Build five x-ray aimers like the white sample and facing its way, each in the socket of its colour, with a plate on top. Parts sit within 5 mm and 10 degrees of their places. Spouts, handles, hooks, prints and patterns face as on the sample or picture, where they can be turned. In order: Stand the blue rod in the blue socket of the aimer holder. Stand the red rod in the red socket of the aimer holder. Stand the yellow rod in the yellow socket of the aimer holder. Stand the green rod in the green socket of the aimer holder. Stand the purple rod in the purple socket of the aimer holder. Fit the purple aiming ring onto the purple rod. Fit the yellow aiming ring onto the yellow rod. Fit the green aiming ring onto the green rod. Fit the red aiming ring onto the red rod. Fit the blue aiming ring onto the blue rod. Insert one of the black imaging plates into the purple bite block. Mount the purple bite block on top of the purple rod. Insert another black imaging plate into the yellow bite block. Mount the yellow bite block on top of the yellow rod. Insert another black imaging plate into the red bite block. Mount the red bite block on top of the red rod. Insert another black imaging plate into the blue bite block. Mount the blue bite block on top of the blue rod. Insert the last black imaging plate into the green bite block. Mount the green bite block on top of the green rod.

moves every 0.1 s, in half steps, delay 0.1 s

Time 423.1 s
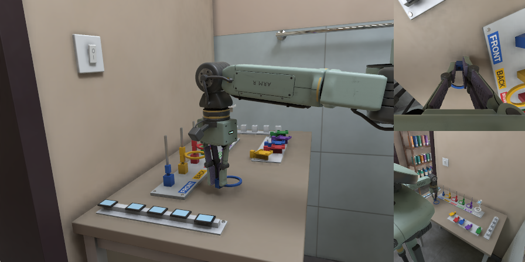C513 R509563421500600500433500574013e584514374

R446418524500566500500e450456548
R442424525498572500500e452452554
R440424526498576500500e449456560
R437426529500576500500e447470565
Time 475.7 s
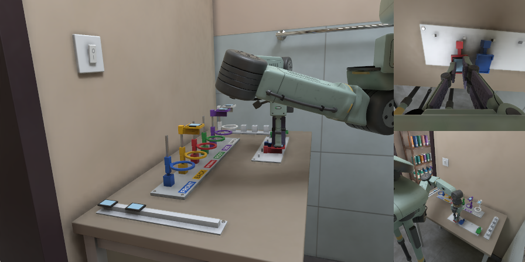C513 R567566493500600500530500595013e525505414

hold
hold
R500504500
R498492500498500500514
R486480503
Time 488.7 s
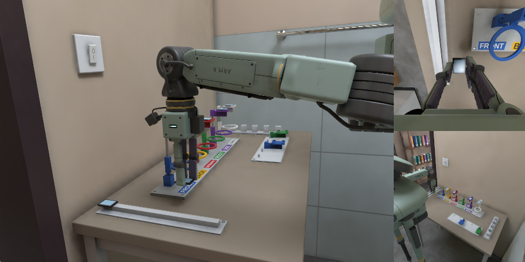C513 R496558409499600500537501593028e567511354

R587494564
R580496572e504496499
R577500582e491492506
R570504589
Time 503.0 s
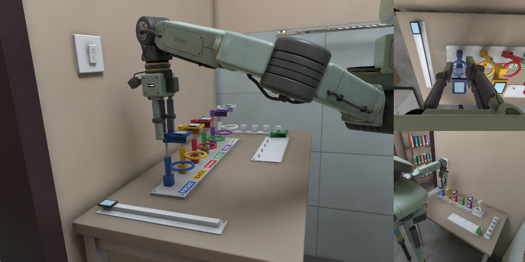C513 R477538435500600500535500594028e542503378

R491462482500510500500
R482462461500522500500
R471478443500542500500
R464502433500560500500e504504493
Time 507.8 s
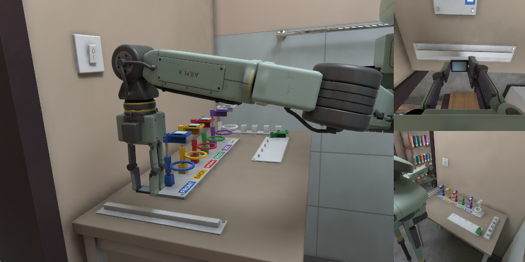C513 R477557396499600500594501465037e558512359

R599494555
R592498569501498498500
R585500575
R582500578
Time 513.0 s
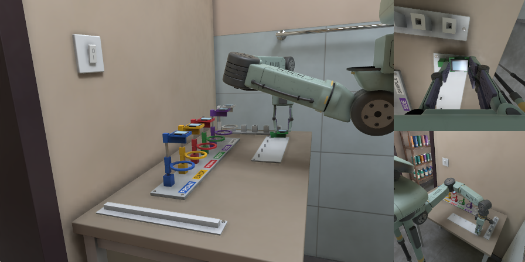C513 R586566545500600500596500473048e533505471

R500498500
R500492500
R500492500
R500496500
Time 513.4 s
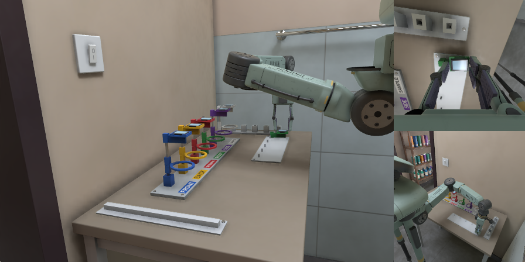C513 R586565545500600500596500473044e533504471

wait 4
R500500500500500500470
hold
hold
hold
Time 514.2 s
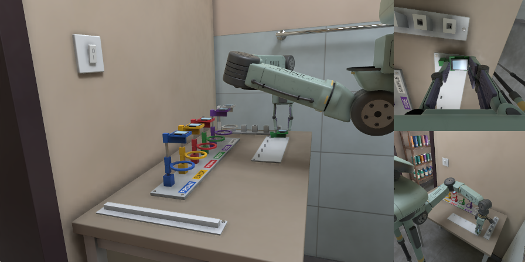C513 R586565545500600500596500473034e533504471

hold
hold
hold
hold
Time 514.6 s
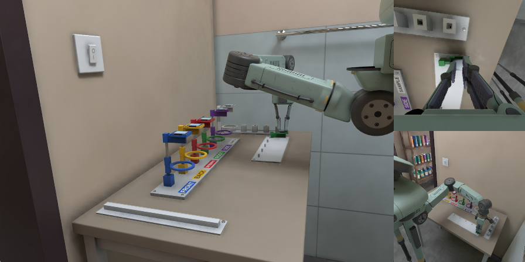C513 R586565545500600500596500473014e533504471

R500504500
R500512500
R500518500
R500518500
R500518500
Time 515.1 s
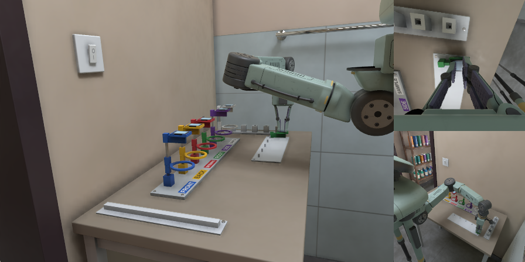C513 R586566545500600500596500473014e533505471

hold
hold
R500506500
R498494500500498500514
R494482501500488500500
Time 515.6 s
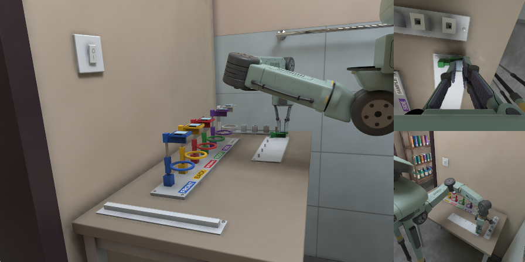C513 R585566545500600500597500474015e533505471

R488474501500474500500
R485482504500454500500
R483492506500440500500e500488494
R483498504500432500500e494514500
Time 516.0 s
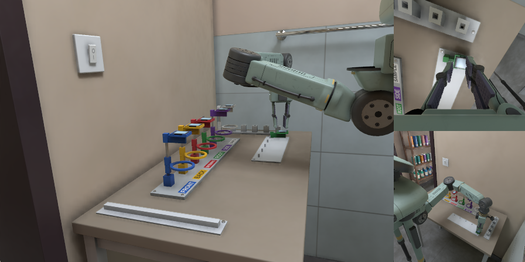C513 R582562546500600500600500505028e534501469

R485500504500432500500e493514498
R483502504500430500500e499498496
R483500504500430500500
R485500504500432500500e499498496
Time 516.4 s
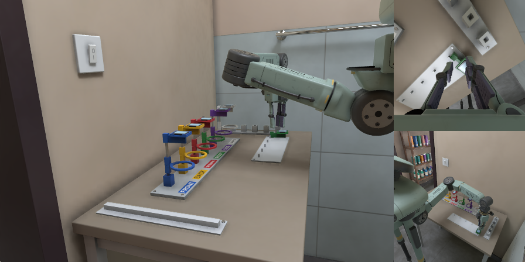C513 R579562546500600500584500554028e533502468

R485500504500432500500e494516500
R483500504500432500500e496510499
R483500504500434500500
R485500504500442500500
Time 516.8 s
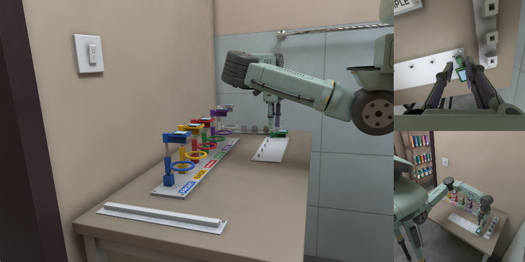C513 R575562547500600500546500589028e532503468

R488500503500456500500
R492502502500474500500
R500506500
hold
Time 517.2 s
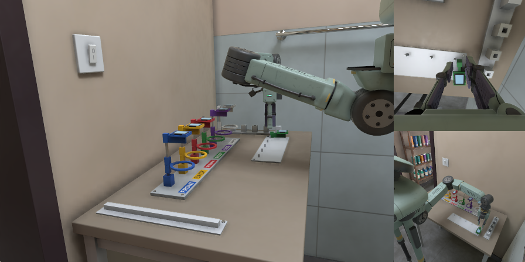C513 R574563548500600500527500596028e532501467

hold
hold
R500516500
R500530500
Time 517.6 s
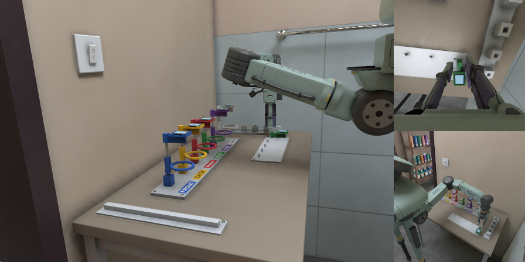C513 R574564548500600500527500596028e532502467

R500532500
R500526500500500500473
R500516500
hold
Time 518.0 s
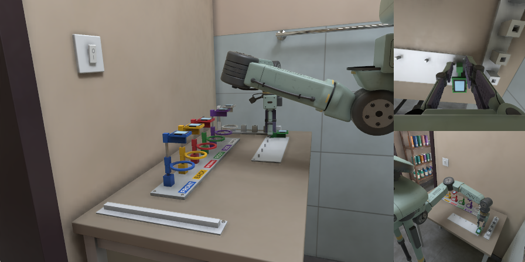C513 R574570548500600500527500596024e532504468

hold
R500500500
hold
hold
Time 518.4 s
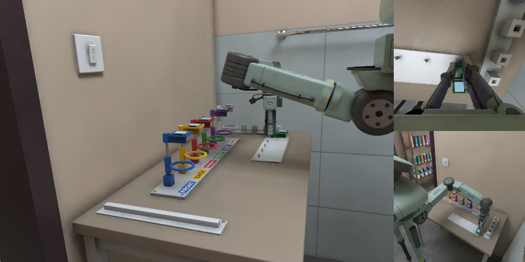C513 R574570548500600500527500596014e532504468

hold
hold
R500486500
R498470499
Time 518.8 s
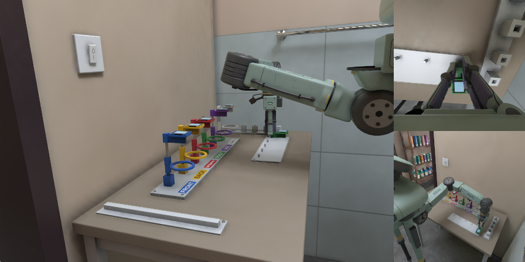C513 R574570548500600500527500596013e532504468

R489452488
R475440475e494480469
R458436457500502500500e479504452
R444438442e473508437
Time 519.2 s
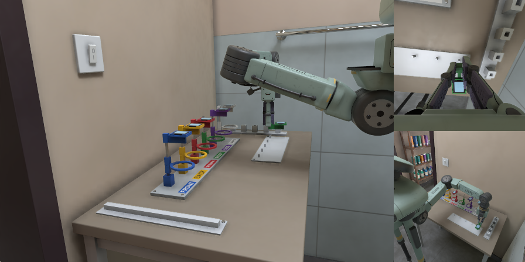C513 R569557543500600501528499596013e530501461

R438438435498504500500e479494427
R438440435498504500500e487484427
R436440434498504500500e491486426
R436442436
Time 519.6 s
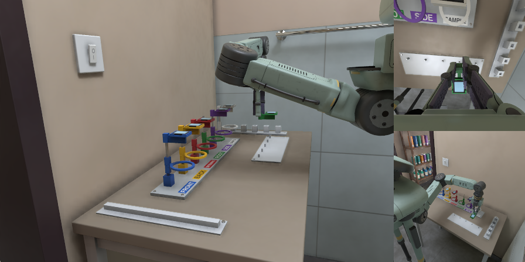C513 R555544529500600501530499595013e526499444

R432442435498504500500
R428446436498504500500e504478429
R423454439498504500500e505482433
R419460440498504500500
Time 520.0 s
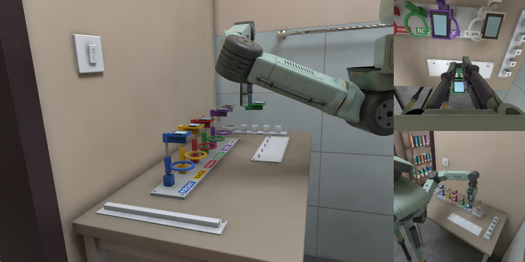C513 R539532515500600500533500594013e526496429

R414472446500504500500
R407480450500504500500
R406492456
R406502464498504500500
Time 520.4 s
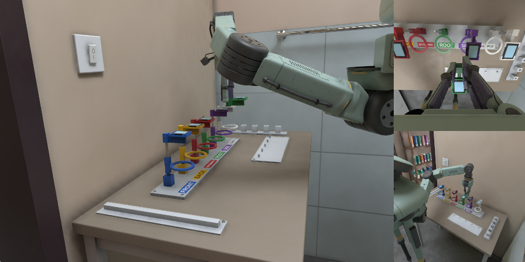C513 R520527504501600500535499594013e526498419

R419510473
R435514481
R456512489e502500491
R473508492
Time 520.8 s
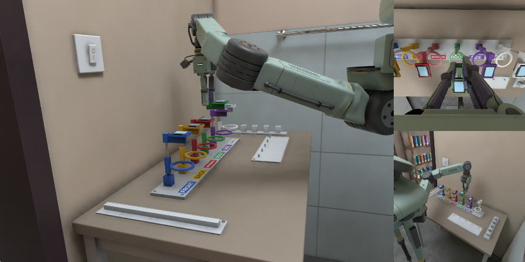C513 R506530499501600500537500593013e526500417

R491506496
R500508500
hold
hold
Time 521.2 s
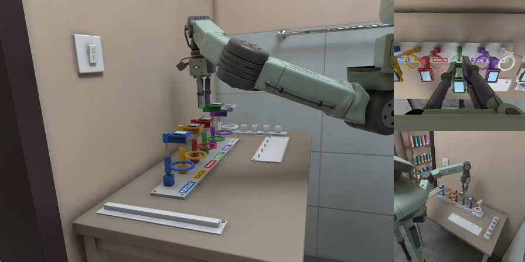C513 R504531499501600500537500593013e526500417

hold
R494506501
R489512505
R489516505
R494514501
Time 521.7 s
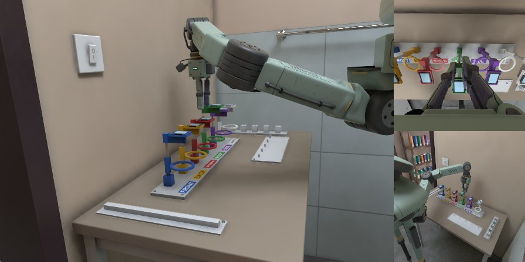C513 R503533500501600500537500593013e525501418

R498514500
R500516500
R500520500
R500522500
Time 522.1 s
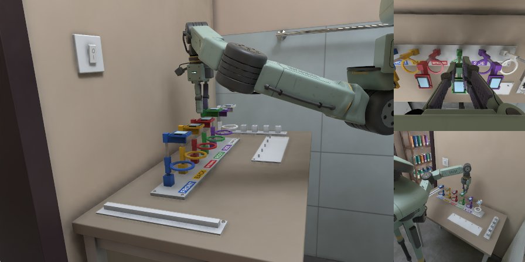C513 R503536500501600500537500593013e525502417

R500530500
R498534500
R498536500
R498532500
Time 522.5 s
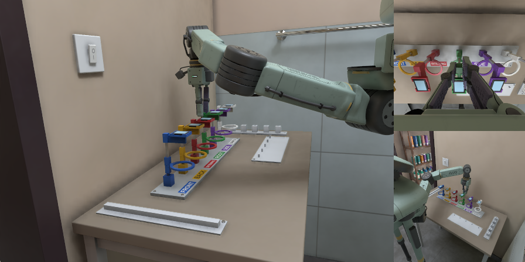C513 R503539500501600500537500593013e525504416

R498528500
hold
hold
R498520500
R498514500
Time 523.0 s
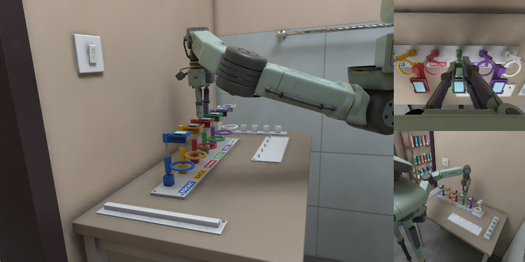C513 R503539500500600500537500593013e525504416

R498508500
R498502499500500500515
hold
hold
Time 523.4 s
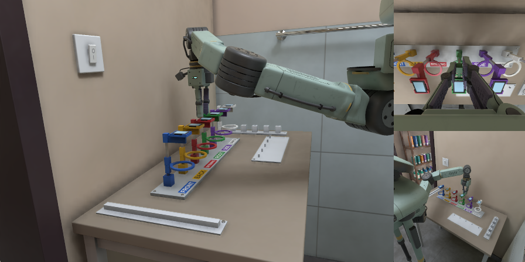C513 R503539500501600500537500593017e525504416

hold
R500496502
R500484500
R502470500
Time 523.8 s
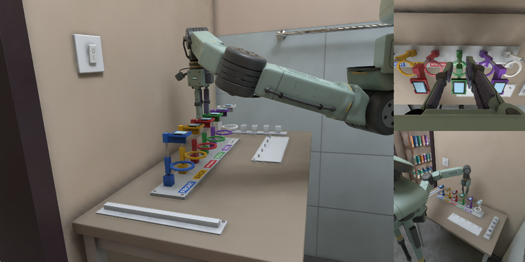C513 R503539500501600500537500593028e525503416

R506452499
R515442494
R538448486
R562462476
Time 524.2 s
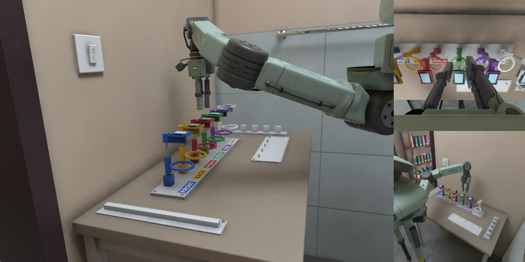C513 R505528499500600500537500593028e527497416

R578474468
R588480465
R579486469e513494464
R563490473e510496473
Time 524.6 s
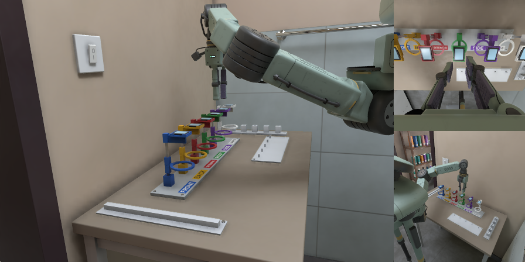C513 R522523492500600500537500593028e531494407

R541494481e508496482
R526498489e504498491
hold
R504500499500500500500
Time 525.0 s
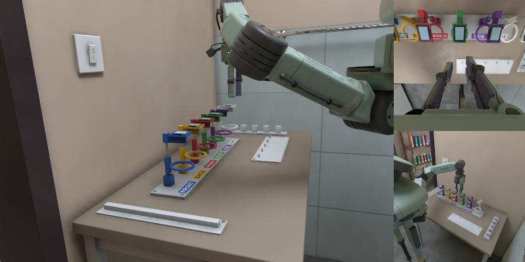C513 R530521489500600500537500593028e532494405

hold
hold
hold
hold
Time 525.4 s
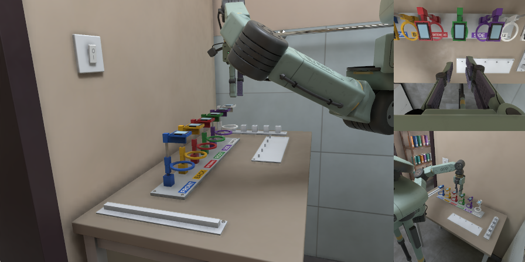C513 R530521488500600500537500593028e532494404

hold
hold
hold
hold
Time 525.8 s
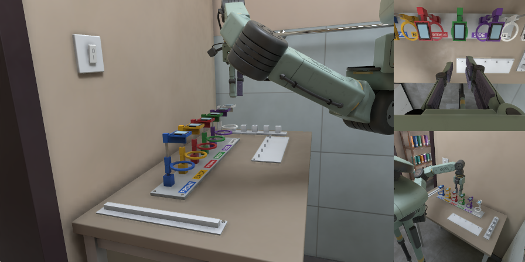C513 R530521489500600500537500593028e532494405

hold
hold
hold
hold
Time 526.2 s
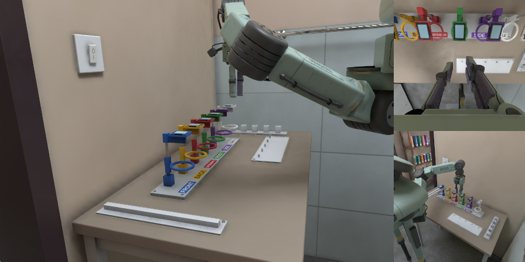C513 R530521489500600500537500593028e532494405

done
